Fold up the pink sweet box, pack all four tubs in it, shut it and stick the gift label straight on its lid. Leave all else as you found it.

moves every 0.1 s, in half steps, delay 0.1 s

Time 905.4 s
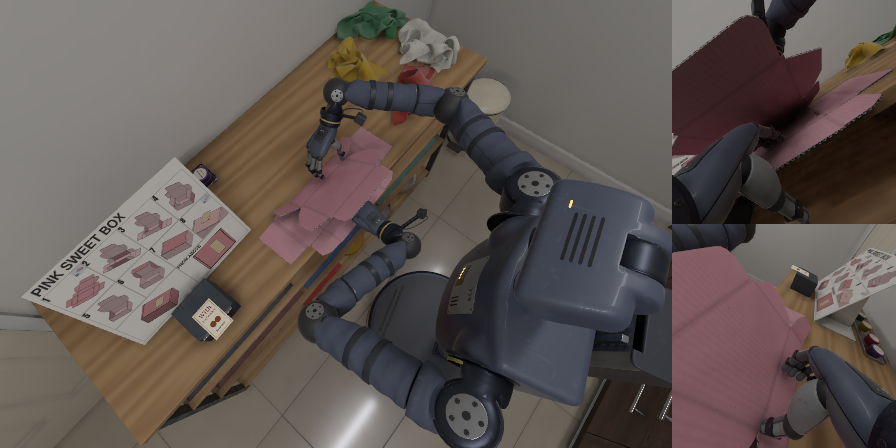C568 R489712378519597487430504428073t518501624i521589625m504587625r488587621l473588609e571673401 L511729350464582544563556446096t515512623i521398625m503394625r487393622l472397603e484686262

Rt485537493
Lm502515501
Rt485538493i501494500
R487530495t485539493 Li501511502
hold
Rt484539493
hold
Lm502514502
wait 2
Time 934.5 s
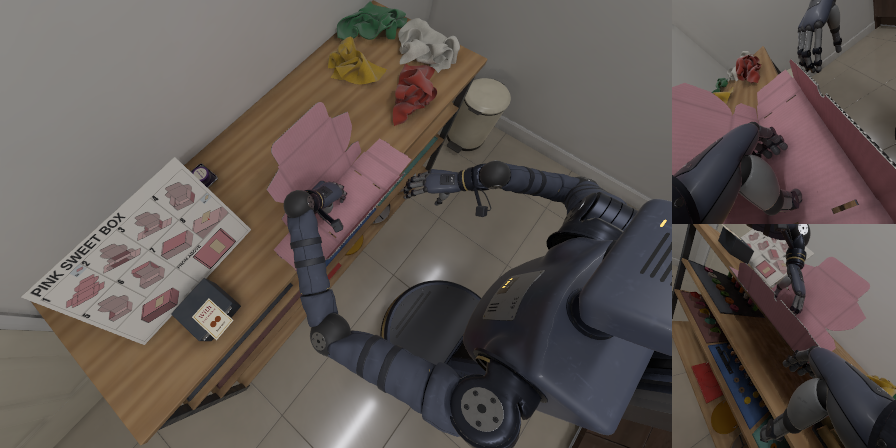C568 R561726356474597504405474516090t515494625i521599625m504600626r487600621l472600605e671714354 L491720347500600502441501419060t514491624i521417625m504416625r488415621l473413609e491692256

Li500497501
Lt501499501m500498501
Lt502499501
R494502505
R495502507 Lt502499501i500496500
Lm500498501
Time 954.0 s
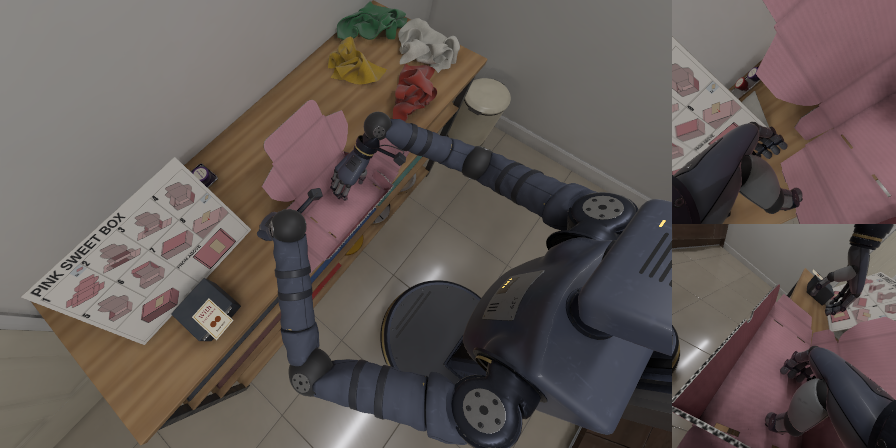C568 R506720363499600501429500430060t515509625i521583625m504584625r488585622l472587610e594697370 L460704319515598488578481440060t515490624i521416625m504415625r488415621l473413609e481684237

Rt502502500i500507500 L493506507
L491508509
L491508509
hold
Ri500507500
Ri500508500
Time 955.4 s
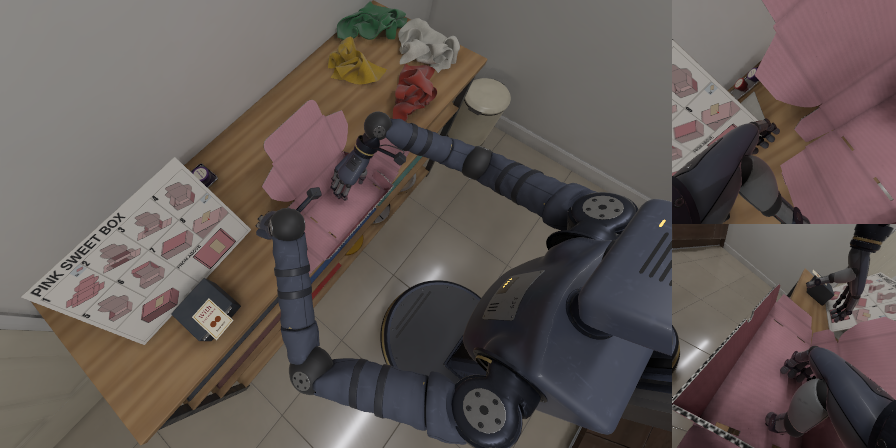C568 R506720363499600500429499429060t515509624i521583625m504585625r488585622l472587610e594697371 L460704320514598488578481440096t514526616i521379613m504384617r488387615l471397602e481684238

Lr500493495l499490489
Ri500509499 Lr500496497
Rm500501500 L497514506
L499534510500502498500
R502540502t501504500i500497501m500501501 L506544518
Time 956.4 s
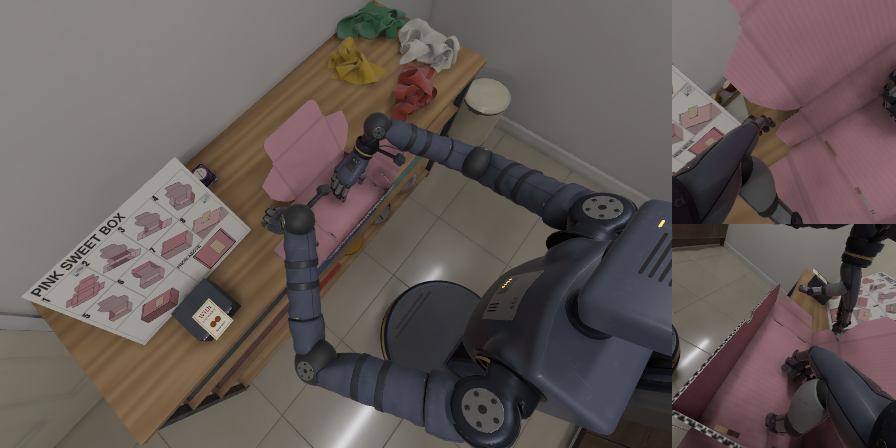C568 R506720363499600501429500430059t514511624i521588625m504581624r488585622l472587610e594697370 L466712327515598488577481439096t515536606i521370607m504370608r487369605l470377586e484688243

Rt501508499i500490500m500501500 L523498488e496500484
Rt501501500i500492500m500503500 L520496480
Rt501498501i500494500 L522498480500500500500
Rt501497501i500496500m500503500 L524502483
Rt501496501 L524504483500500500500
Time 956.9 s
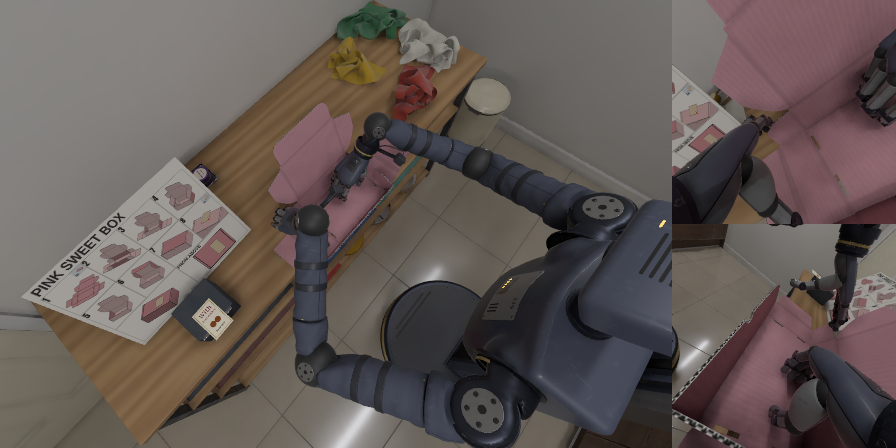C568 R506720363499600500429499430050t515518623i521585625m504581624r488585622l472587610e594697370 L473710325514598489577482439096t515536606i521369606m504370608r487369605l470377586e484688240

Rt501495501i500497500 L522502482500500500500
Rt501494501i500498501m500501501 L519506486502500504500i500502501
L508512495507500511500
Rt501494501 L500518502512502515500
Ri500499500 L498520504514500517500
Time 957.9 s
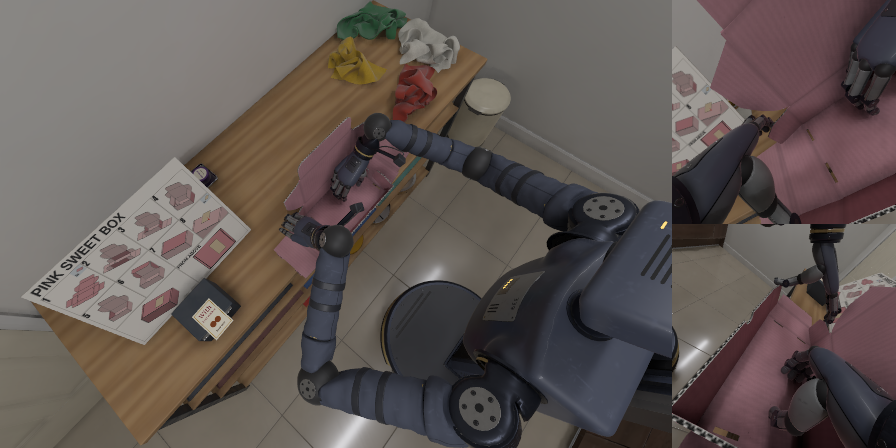C568 R506720362499600501429499430051t514517623i520584625m504582625r488585622l472587610e594697370 L478712322501600500579499438096t512537605i521370607m504370608r487369605l470377586e484693232

L497510528
L499510526t509499502
Lt507499501
Li501500500
hold
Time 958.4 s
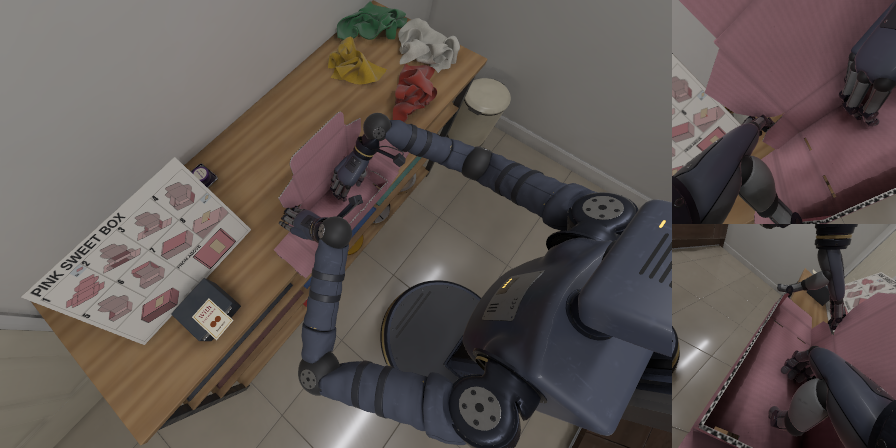C568 R506720362499600501429500430051t514517623i521584625m504583625r488585622l472587610e594697370 L477712326501600500579499438096t515537606i521371607m504370608r487369605l470377586e485693236

hold
L498504502t501499501r500506505l501503503
L500502500t500495504i500503502m500502501
L500502500t499495504
hold
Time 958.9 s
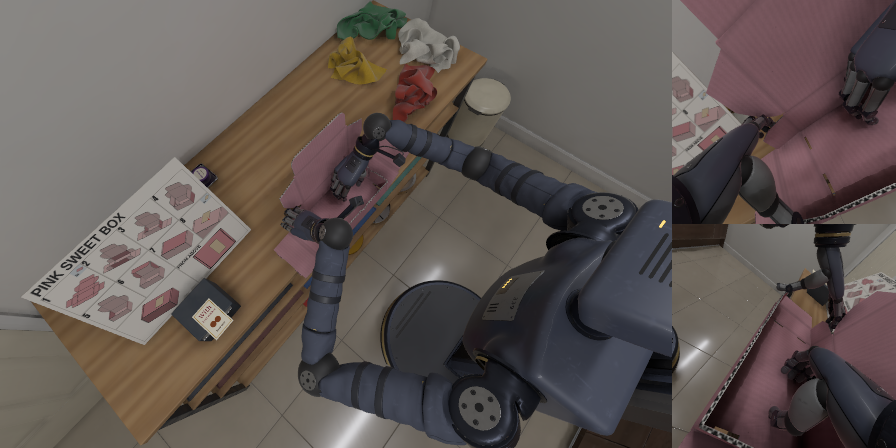C568 R506720362499600500429500430051t514517623i521584625m504583625r488585622l472587610e594697370 L478712325500600500578500438096t515536607i521371608m504371608r487374609l471381591e485693236

Lr500501501
Ll499498498
Lt501498501i499502501m500501501
Lt501498501i499502502r500501501
Ll500499499
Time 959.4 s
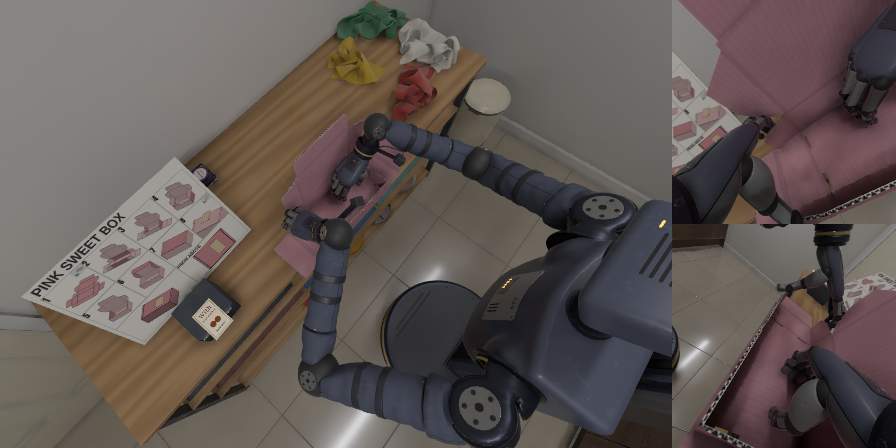C568 R506720362499600500429500430051t514517623i521584625m504583625r488585622l472587610e594697370 L478712325500600500579500438096t515533609i521373609m504372609r488376610l471382591e485693236

Li500502502
hold
L498504504
L498500502
hold
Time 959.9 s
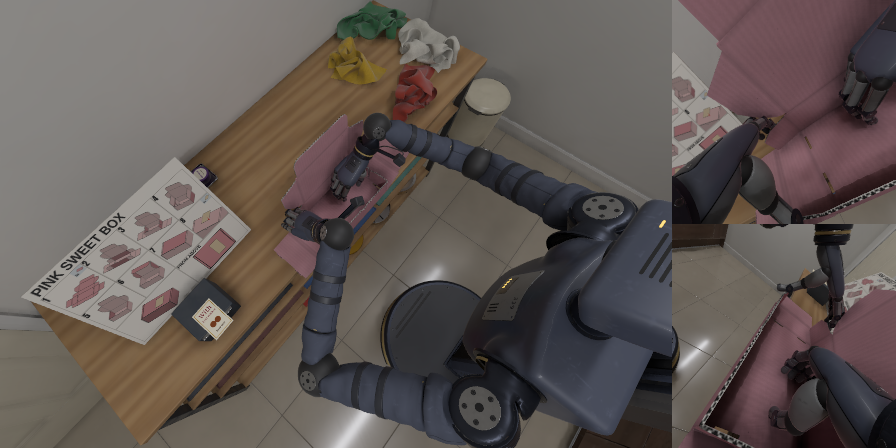C568 R506720362499600500429500430051t514517623i521584625m504583625r488585622l472587610e594697370 L478711325500600500579500438096t515533609i521373610m504373610r488377611l471381591e485693236

R505538508 Li499502501
R505526508
R505512508
R507498507500502498500 L498504504
R507480505 Lt500499501i500501501
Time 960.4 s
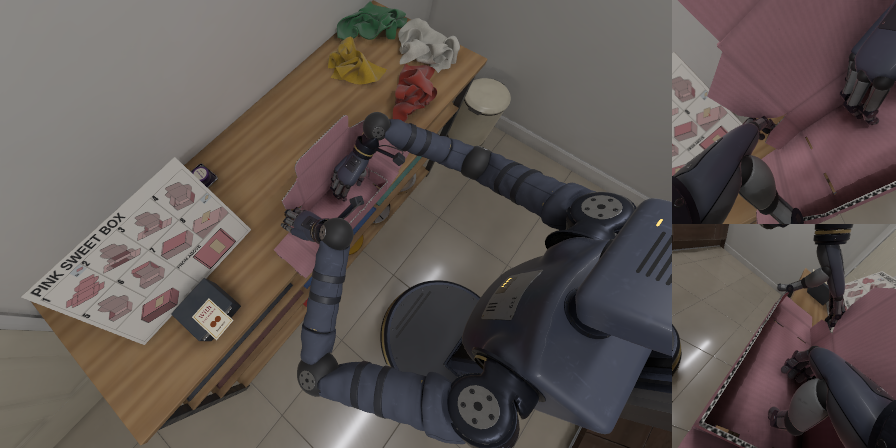C568 R506720363500600500429500430055t514514624i521585625m504584625r488585622l472587610e594697370 L477711325500600500579500438096t516533609i520374610m504373610r488377611l471381590e485693235

R508442497
R511408493t501498500i500501500 Lt500499501
R518398496 Lt500499501i501502501m500501501
R527406507498500502500 Lr500501501
R546432534494500505500
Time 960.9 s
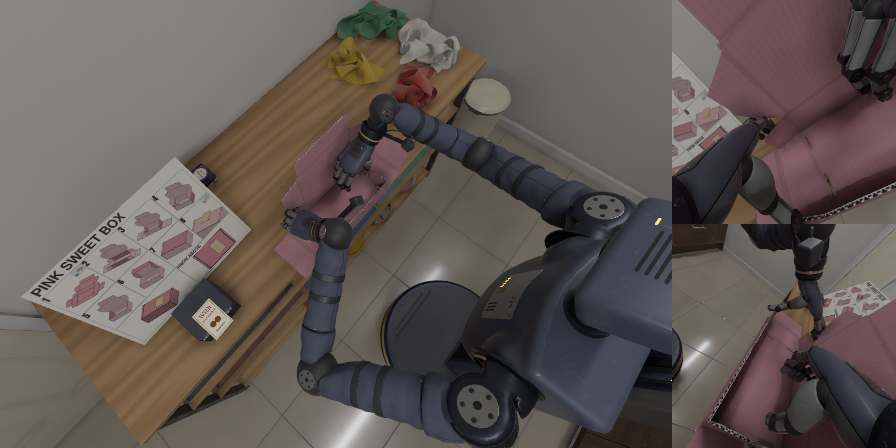C568 R509701363500600500428500430060t515510624i521584625m504584625r488585622l472587610e593691374 L478711325500600500579500438096t515533609i521374610m504373610r488377611l471381590e485693235

R564458560491500509500 Lt500498501i500502501l500501501
R574478573487498509500
R576488577487498511500
R574490577487500511500
R574492577487500511500e566500519 L500502500
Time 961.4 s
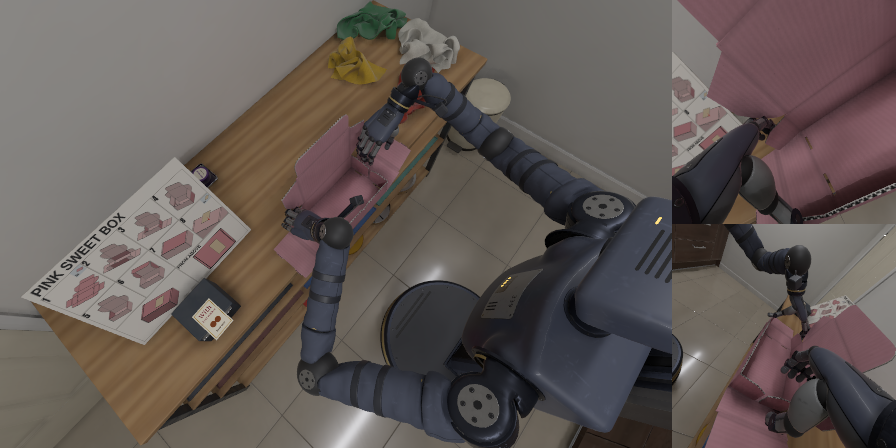C568 R527692379490599491429487430060t515509624i521584625m504584625r488585622l472587610e606690380 L478711325500600500579500438096t515532609i520375610m504373611r488378612l471383592e485693235

R574498577486502516500
R574508577482506520500
R568518572478510522500
R559526564478512524500
R545536548478510524500 Lt500499501
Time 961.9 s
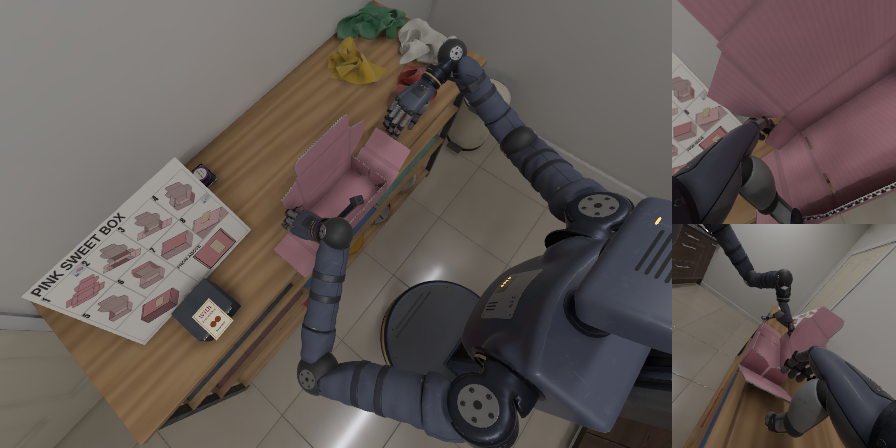C568 R545693398472593476430463438060t515509624i521584625m504584625r488585622l472587610e624693383 L478711325500600500579500438096t515532609i520375610m504373611r488378612l471383592e485693235

R531546531477510527500
R515558511477508527500 Lm500501501
R506564497478506524500 Li500502502
R501542494487504515500
R500516498 Lr500501500
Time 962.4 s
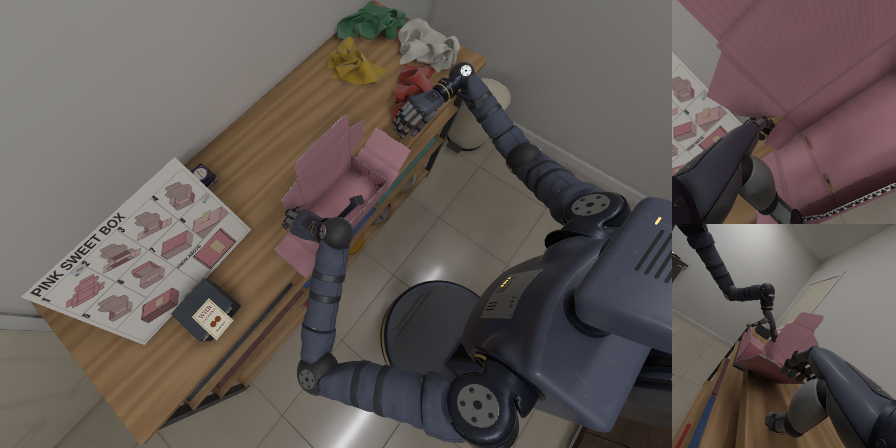C568 R550706403450577461438437454060t515509624i521584625m504584625r488585622l472587610e632704376 L478711325500600500579500438096t515532610i520375611m504374611r488378612l471383592e485693235

Lt500498502i501503502r500501501
hold
R500500500500500500500
R500500500 Li500503502m500501501r500501500
R498506498t500506500i500495500m500492500r500492500l501493500 Lr500501500
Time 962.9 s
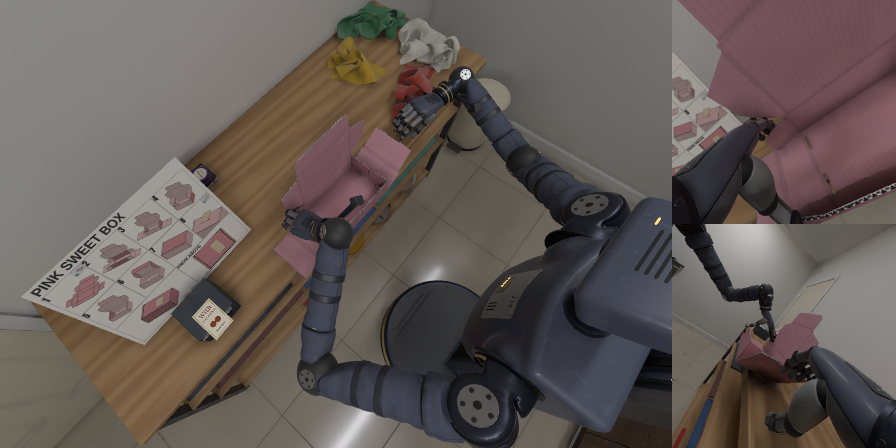C568 R550707403448577462439436454060t515509624i521584625m504584625r488585622l472587610e633706375 L478711325500600500579500438096t515531611i521375611m504374612r488378613l471383592e485693236

R493518495m500490500r500490500l501490500 Li500503502l500501500
R493528493i500495500m500495500r500495500 Lt500498502i500503502
R493530495t500504500i500495500m500496500r500496500l500498499 Lr500500501
R491528493t500504500i500495500l500499500 Lm500501501r500501501
R489524487 Lt500497502i500504502l499498499
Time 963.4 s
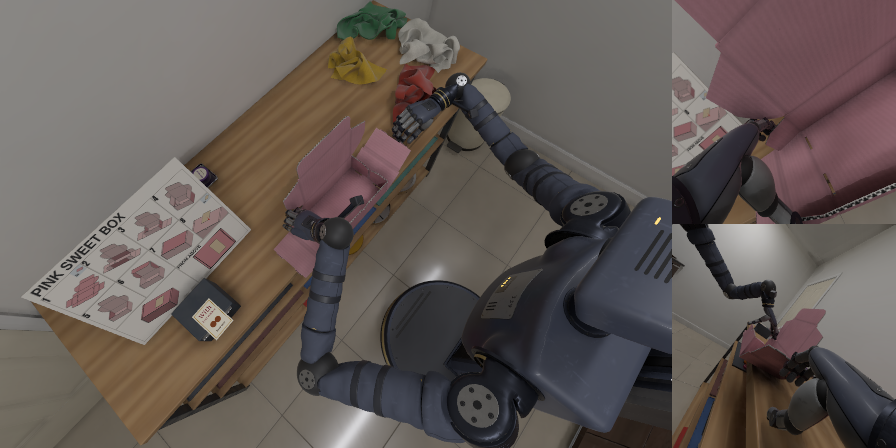C568 R549712401449577462439436454046t515516624i521578625m504576625r488577622l473578609e632708374 L478711325500600500579500438096t515530612i521377613m504375612r488379613l472386595e485693235

R486510483t500503500 Lt500497502i500505503m500502502r500502501
R484486484t500513498i500494499m500496499 Lt500496502i500506503m500503502l500499499
R482470484504498496500t500503500i500499500m500499500 Lt500495503i500505503r500502501l500501501
R482466482505496493500t500510499i500495500m500497500 Lt500494503i500505503m500503502r500502501
R480466482507496491500t500494501i500502501m500502501 Lt500493503i500506503m500503501r500502502l500502502
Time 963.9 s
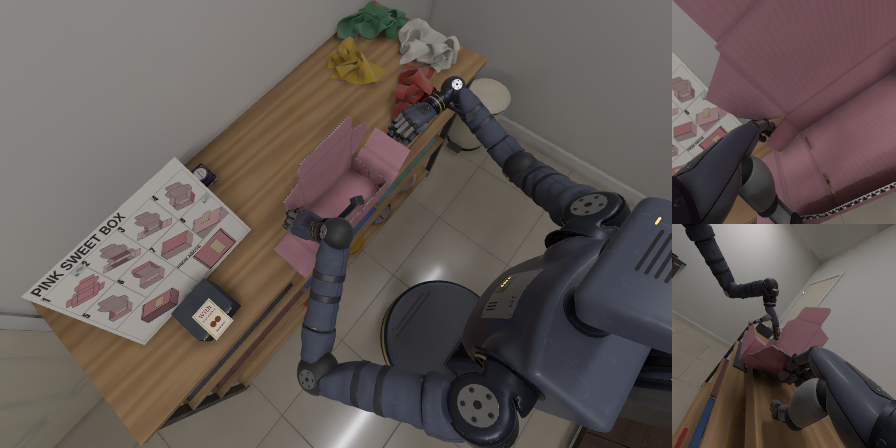C568 R545710397450578462438438453033t515525624i521572625m504572625r488575622l473577610e631709373 L478711325500600500579500438096t515527615i520380615m504379615r488382614l472385594e485693235

R480466480507494491500 Lt500493503i500506503m500503501
R480468478509492489500i500503500 Lt500497501r500502501
R477470476509492489500 Lt500500501i501503502m500500501l500501501
R475472474511490489500m500501500 Lt500501500i501501501r500502501
R475476472511488487500 Ll500502501
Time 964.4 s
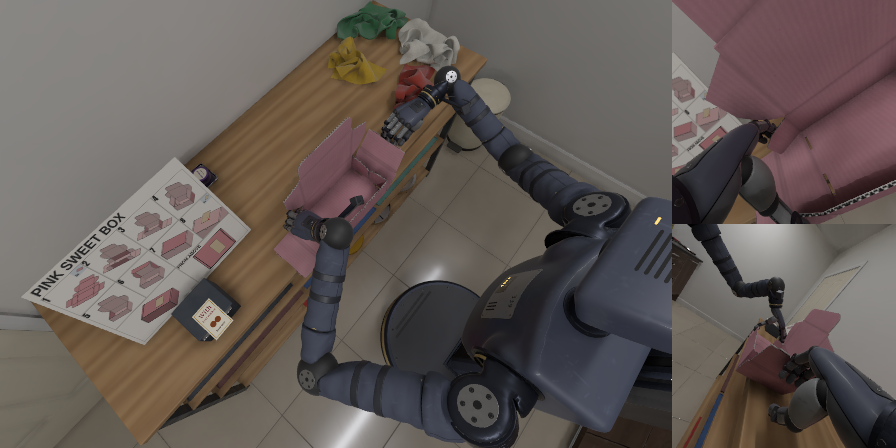C568 R539702391460585466436448444039t515520624i521574625m504574625r488575622l473577610e626705376 L478711325500600500579500438096t515523616i521383616m504381616r488385616l472387596e485693235

R473478471513488487500 Li500501501
R473480471513488487500m500501500 Li500501501
R469484471513488489500 Lt501501500
R465490471509492491500m500504500e466478505 Lt501501499i502500500
R461494474507494493500
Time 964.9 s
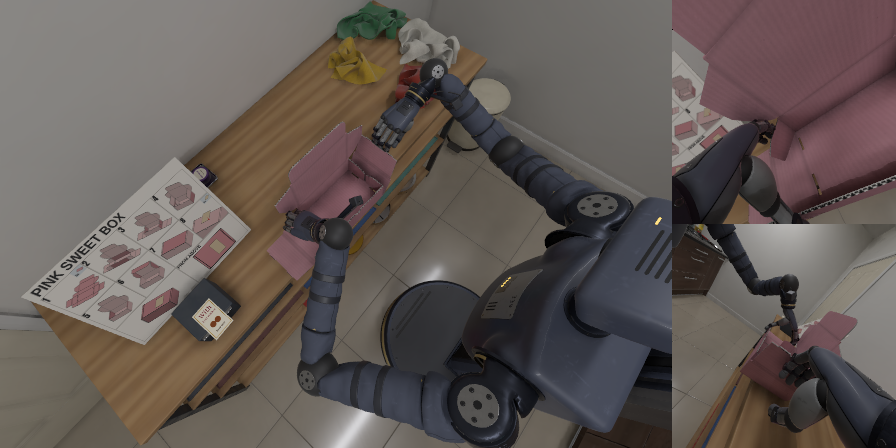C568 R533697385474592472437462432038t515519624i521574625m504570625r488575622l473577610e617698379 L477711325500600500580500439096t515524616i517381616m504381617r488385617l472389597e485693235

R459496474507494493500m499508501 Lt499500499
R459496472507496493500m499508501 Lt500500501r499501501l500500501
R465498471505500493500 Lt500504498i502498498m500497498r499492495l500493494
R477498474 Li502497498
R509500507498500502500m500502501 L502500500500500500500r500493495
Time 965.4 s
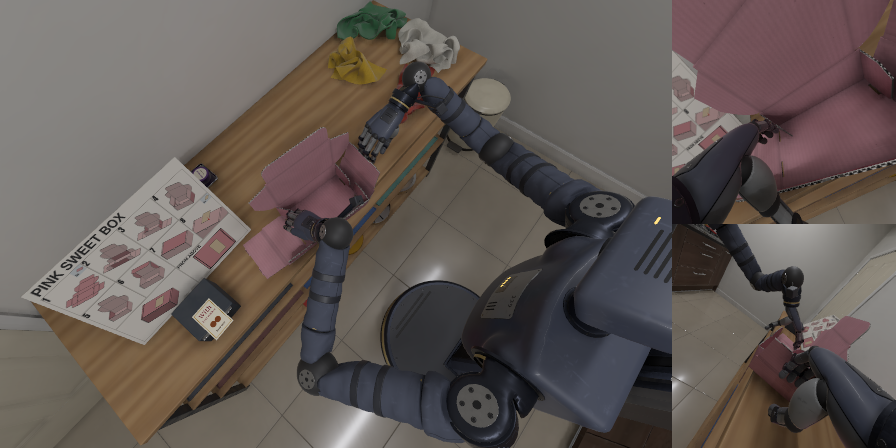C568 R524696378480595476437469429041t515519624i521574625m504577625r488575622l473577610e608694379 L477712325500600500579500439096t515526615i520380615m504380616r487382615l472386595e485693235

Rm500501501 L500500500i501498499m500499500
Rm500498500
Rm500497499 Li499500500
Rm500497499
R498498496502500500500m500498500 L500498498
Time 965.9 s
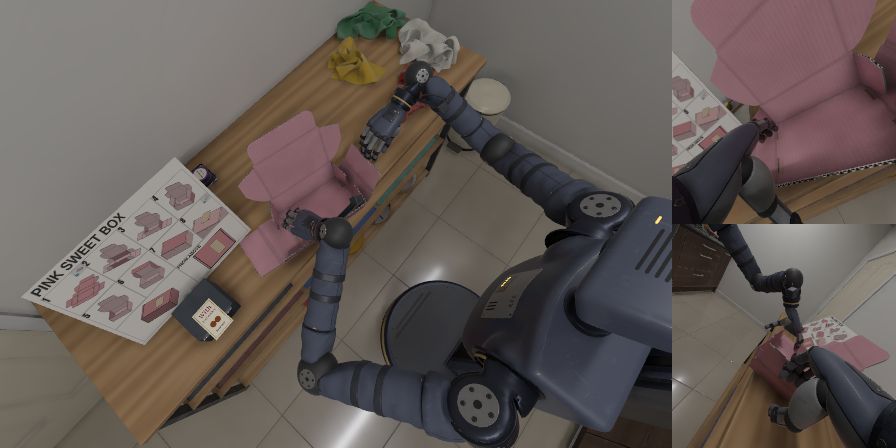C568 R525696379479594475438467429040t515519624i521574625m504575625r488575622l473577610e609695379 L478712325500600500579500439096t515528613i521378614m504378615r487378612l472382591e485693235

R493496487504500498500 L502496496
R486494479 L503496494
R488496483502500498500
Rm501500500
Rm501501500 L500500500
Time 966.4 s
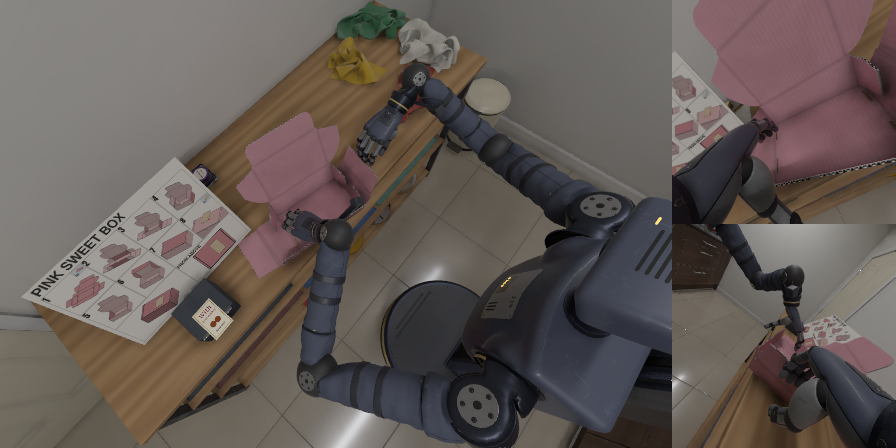C568 R523695376480595477437470428040t515519624i521574625m504574625r488575622l473577610e607694378 L478711324500600500579500439096t515528613i521378614m504378615r487378612l472382591e485693235

Rm500501500
hold
hold
R502498498 L502498498
R504498496 L504496496
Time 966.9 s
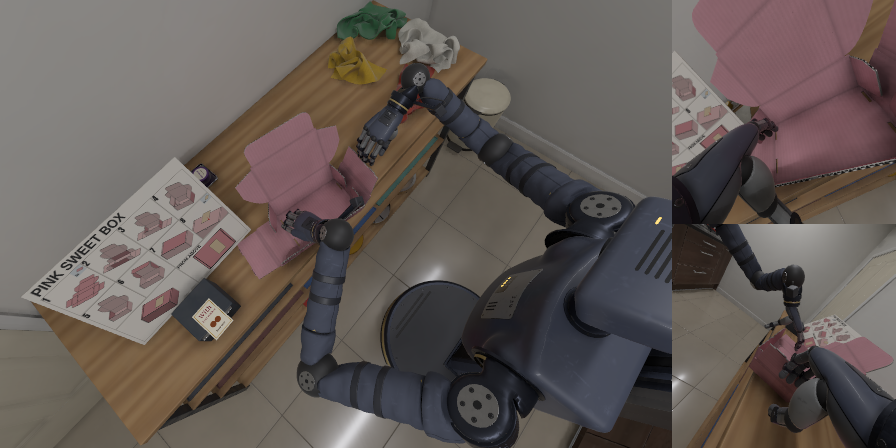C568 R523696376480595477437470428040t515519624i521574625m504574625r488575622l473577610e607694378 L478711324500600500579500439096t515528613i521378614m504378615r487378612l472382591e485693235

R504496496 L504496496
R502498498
L500500498
hold
hold
L508502495507510505500t500495504i500505504m500505504r500506504l500503503
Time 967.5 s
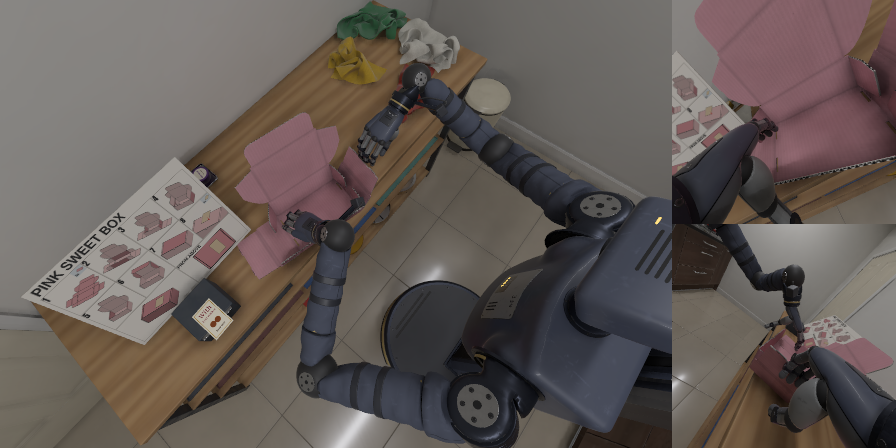C568 R524695376480595477437470428040t515519624i521574625m504574625r488575622l473577610e608695378 L478711324500600500579500439096t515528613i521378614m504378615r487378612l472382591e484693234

L515504490511520511500
L517504486514526515500i500505504m500506504r500506504
L517504486516526514500t500498501i500506504m500506504r500505503l500504503
L517504488515524513500i500506504m500506504r500505503l500504503
L515504488513522513500t500498500i500507504m500506503r500505503l500504504
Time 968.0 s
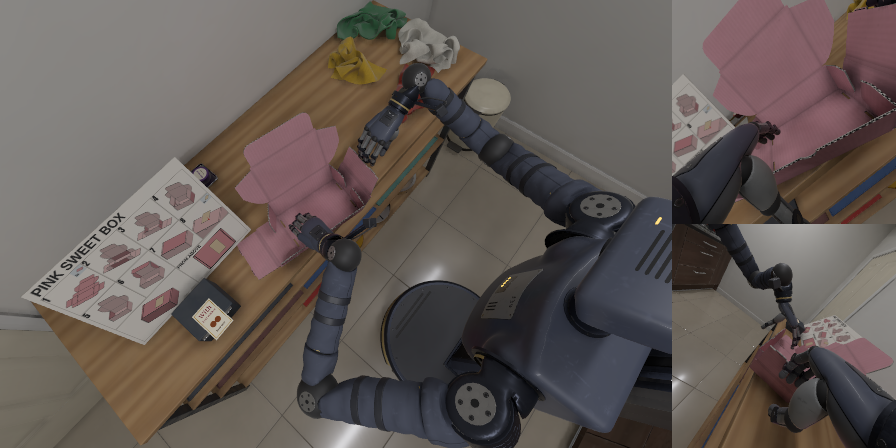C568 R524695376480595477437470428040t515519624i521574625m504574625r488575622l473577610e608695378 L482712321491599512565515426096t515523617i521385619m504385621r487385617l472387595e485695224

L509502493509514507500t500497501i500507504m500506503r500504503l500506505
Lt500496502i500507503m500506502r500504503
L500500500t500496503i500506503m500505502r500505502
L500500500500500500500t500497502i500505502m500505501r500506501l500506504
Lt500495503m500504501r500506501
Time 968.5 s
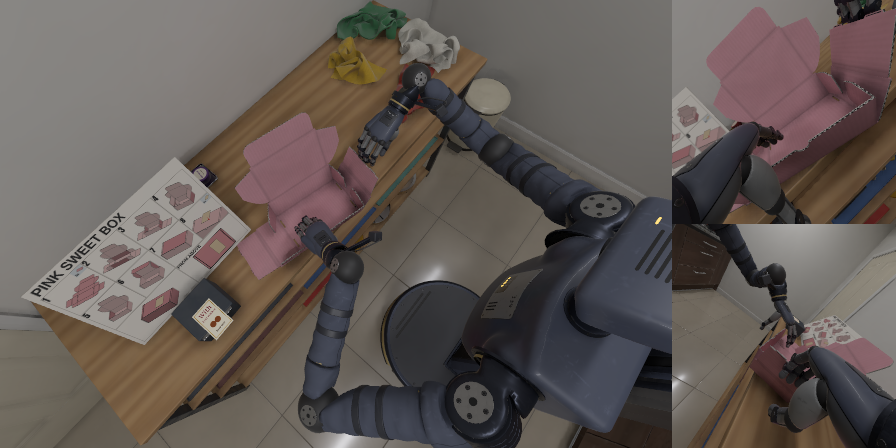C568 R524695376480595477437470428040t515519624i521574625m504574625r488575622l473577610e608695378 L483712321487598518558522421096t515519620i521395624m504394625r487392621l472393601e486696218

Lt500494503i500502501m500505500r500506500
Li500505501m500505500r500506500l501503502
Lt500494502i500504500m500505500r500505500l501504502
Lt500495502i500504500m500505500r500505500
Li500503499m500505500r500506500
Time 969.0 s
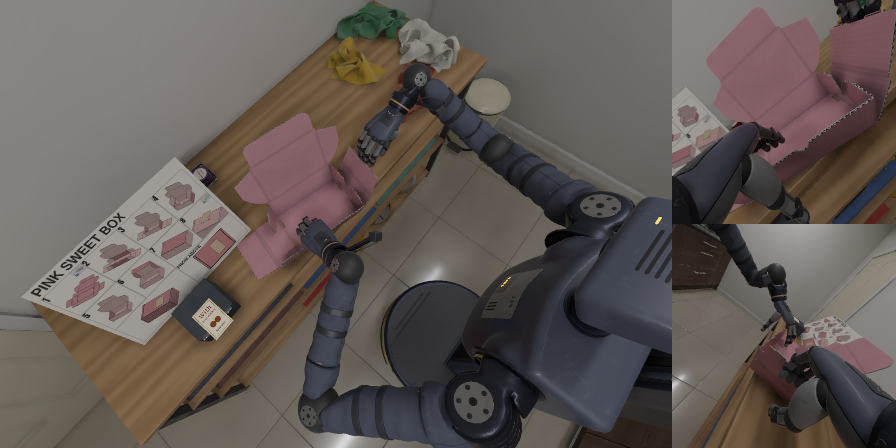C568 R524695376480595477437470428040t515519624i521574625m504574625r488575622l473577610e608695378 L483712320487598518558522421095t515511623i521402626m504401625r488401621l472400605e486696218

Lt500495501i500504500m500505500r500505500l500502501
Lt500495501i500504500m500505500r500505500l500502501
Lt500495500i500505500m500505500r500506500l500502501
Lt500496500i500505500m500505500l500503501
Lt500497500i500505500m500505500r500505500l500504502
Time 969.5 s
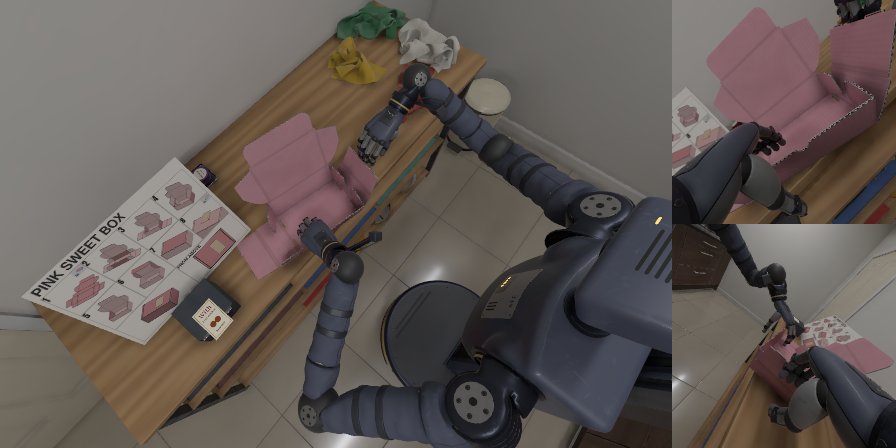C568 R524695376480595477437470428040t515519624i521574625m504574625r488575622l473577610e608695378 L483712320487598518558522421080t515504625i521408625m504409625r488410621l472403606e486696218

Lt500496500i500505500m500505500r500505500
Li500505500m500505500r500505500l500506502
Lt500497500i501505500m499505500r500505500l500509502
Lt500497500i501505500m499505500r500505500l500506501
Lt500497500i500505500m500505500r500505500l500505500
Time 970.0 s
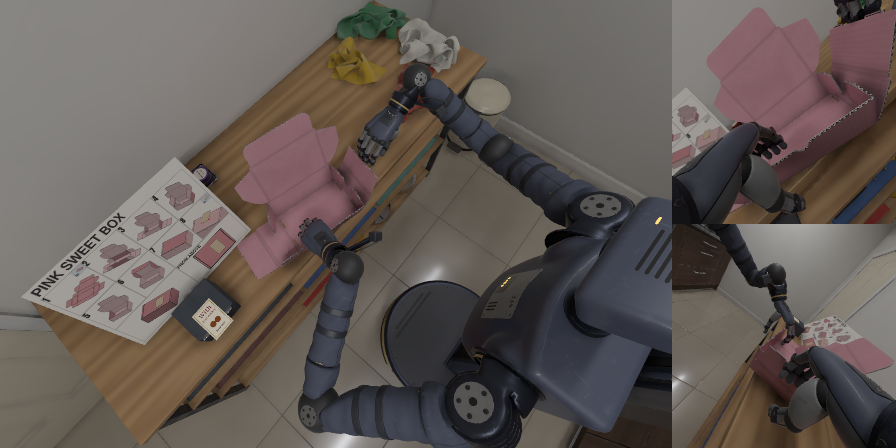C568 R524695376480595477437470428040t515519624i521574625m504574625r488575622l473577610e608695378 L483712320487598518558522421068t515499625i521415625m504417625r488417621l472413609e486696218

Lt500497500i500505500m500505500r500505500l500504500
Lt500497500i500505500m500505500r500505500l500505500
Lt500497500i500505500m500505500r500505500l500505500
Lt500497500i500505500m500505500r500505500l500504500
Lt500496500i500505500m500505500r500505500l500504500
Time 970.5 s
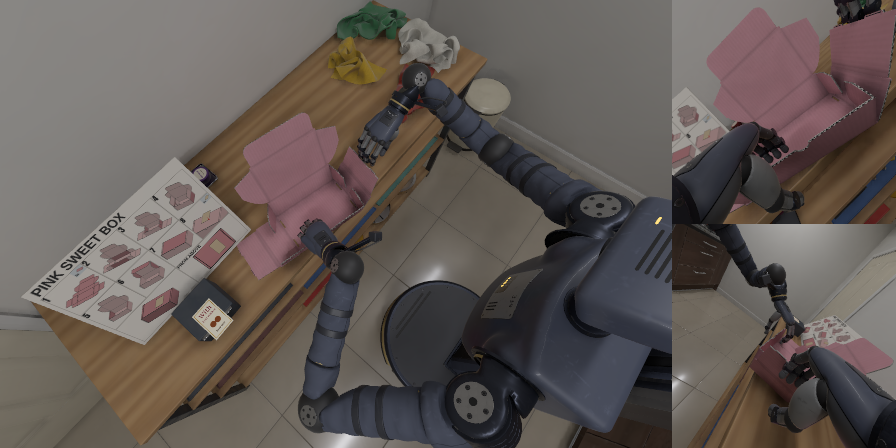C568 R524695376480595477437470428040t515519624i521574625m504574625r488575622l473577610e608695378 L483712320487598518558522421056t515494625i521423625m504424625r488425621l472420609e486696218

Lt500496500i500505500m500505500r500505500l500505500
Lt500496500i500505500m500505500r500505500
Lt500495500i500505500m500505500r500505500l500505500
Lt500494500i500505500m500505500r500505500l500505500
Lt500494500i500505500m500505500r500505500l500505500
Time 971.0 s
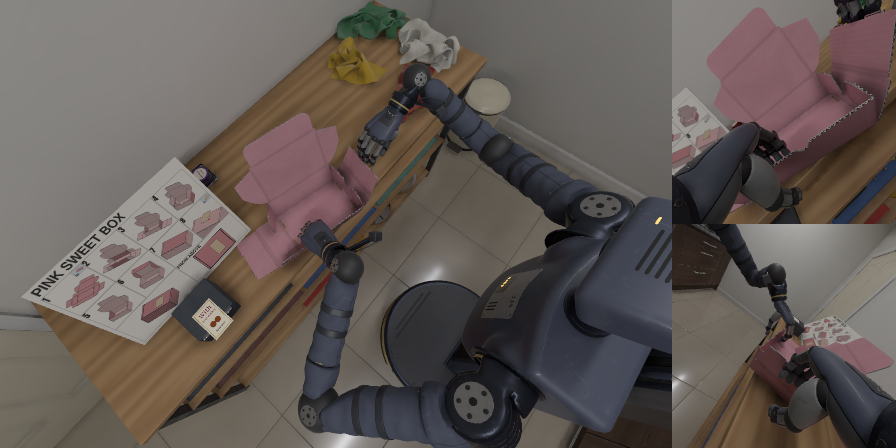C568 R524695376480595477437470428040t515519624i521574625m504574625r488575622l473577610e608695378 L483712320487598518558522421042t515488625i521431625m504432625r488433621l472427609e486696218

Lt500493500i500505500m500505500r500505500l500505500
Lt500493500i500505500m500505500r500505500l500505500
Lt500493500i500505500m500505500r500505500l500505500
Lt500493500i500505500m500505500r500505500l500505500
Lt500493500i500505500m500505500r500505500l500505500
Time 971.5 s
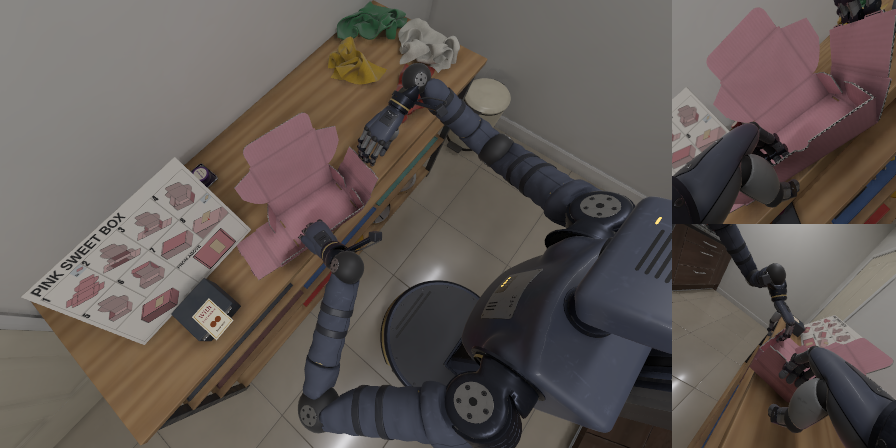C568 R524695376480595477437470428040t515519624i521574625m504574625r488575622l473577610e608695378 L483712320487598518558522421025t515478625i521438626m504439625r488440622l472435609e486696218

Rm501501500 Lt500493500i500505500m500505500r500505500l500505500
Lt500493500i500506500m500505500r500505500l500506500
Lt500493500i500506500m500506500r500505500l500506500
Lt500493500i500506500l500506500
Rm499500500 Lt500493500l501505500
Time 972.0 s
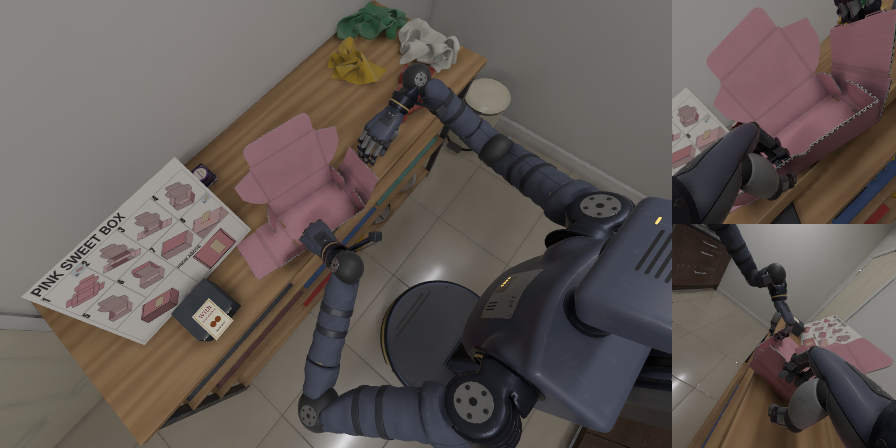C568 R524695376480595477437470428040t515519624i521574625m505575625r488575622l473577610e608695378 L483712320487598518558522421007t515468625i521446626m504447626r488447622l472443609e486696218

Lt500493499
hold
Lt501486495i499509497m500505498r500505500l500504500
Lt503471487i498518492m501509495
Lt506458475i497526486m501514492r501506497
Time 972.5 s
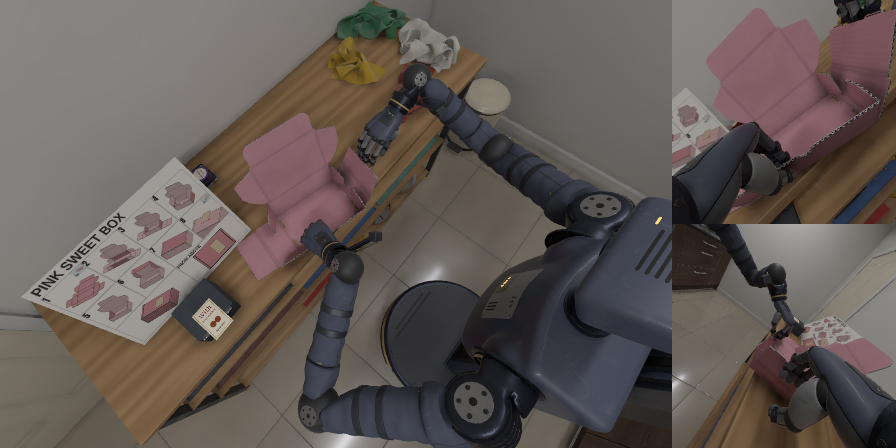C568 R524695376480595477437470428040t515519624i521574625m504575625r488575622l473577610e608695378 L483712320487598518558522421000t515463625i521449626m504449626r487450622l472449610e486696218

Lt506457474r502508496
Lt506457474
Lm499513493r501506497
hold
Lr501506497
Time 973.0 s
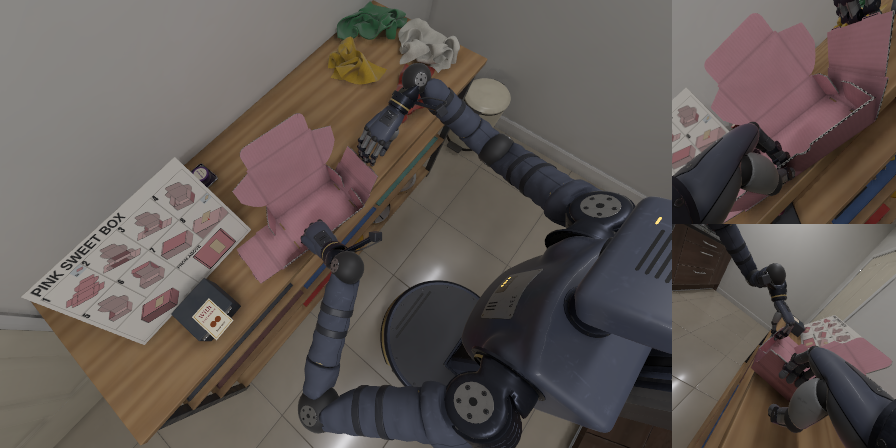C568 R524695376480595477437470428040t515519624i521574625m504575625r488575622l473577610e608695378 L483712320487598518558522421000t516462624i521450625m505450625r488451622l472451609e486696218

hold
Rt500498500i500502500m500502500r500502500l500502500
R511502509t500490500i500510500m500511500r500510500l500507500
R526504519m500513500
R535506529m500509500l500506500
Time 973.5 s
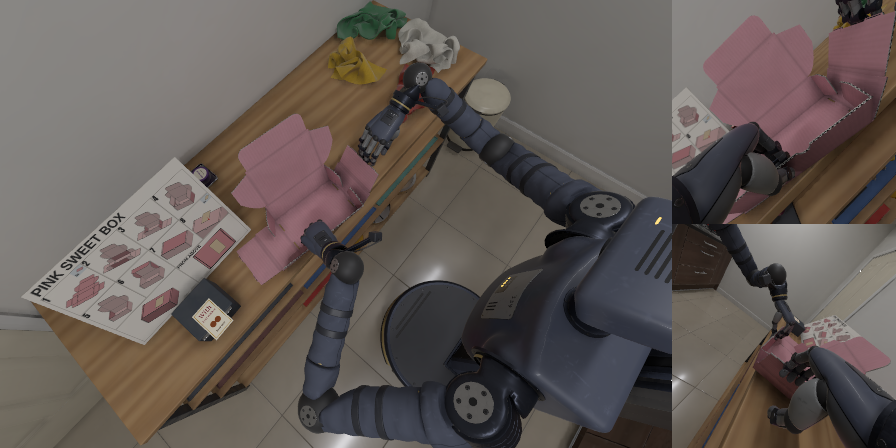C568 R525695377480595477437470428050t515515624i521579625m504580625r488580622l473581610e608695379 L483712320487598518558522421000t516462624i521450626m504450625r488451622l472451609e485696218

R537506530m500502500l500504499
R543476528 L506502501500498500500
R546436521 L515502505500496500500
R514426499509502493500m500499500 L525500510500494500500
R465444469518504482500 L529500511500494500500i497526486m501512493
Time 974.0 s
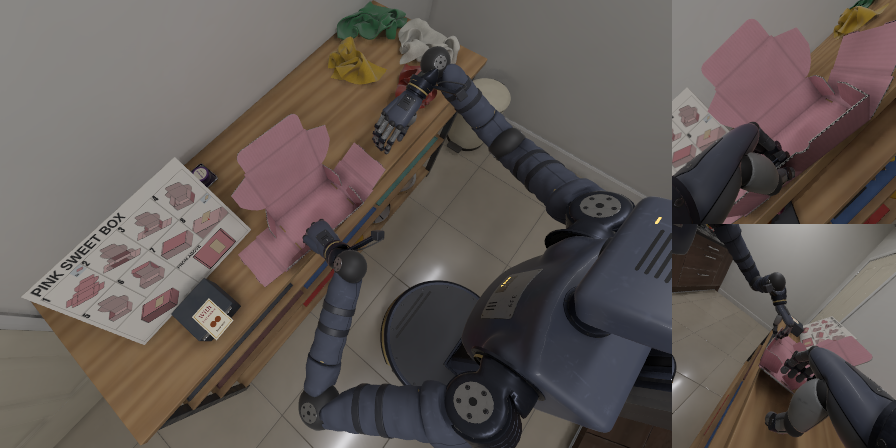C568 R536688384480595478437470428060t515509624i521584625m504585625r488585622l473587609e615692382 L485712321487598518559522422000t516461624i521450626m504451625r488452621l472451609e486697219

R424470449524506475500 L531502513500492500500
R405488439526508475500 L531502513500492500500
R407510435522506482500 L538500516500492498500
R415530436517504486500 L542500518500490498500t504459475i497528485
R425550437 L542500518498490500500e509506545
